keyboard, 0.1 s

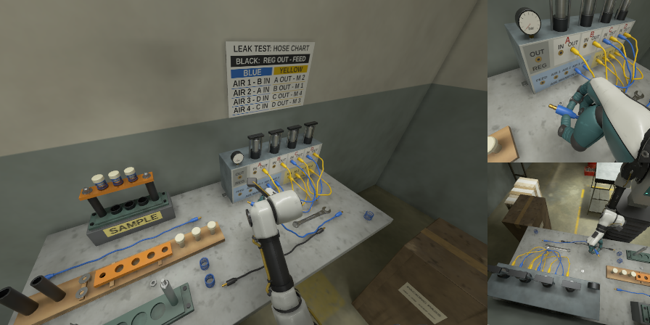R 49 503 449, -46 86 21, 43 1 90, 2, tips 20 33 107, 18 56 110, 7 45 63, -10 43 55, -22 42 51. Base. Head -22 33. Camera 1500, 0 56 83, 100 -1 0

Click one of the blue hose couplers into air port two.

> d10 r8 w20 i1 e6 x2
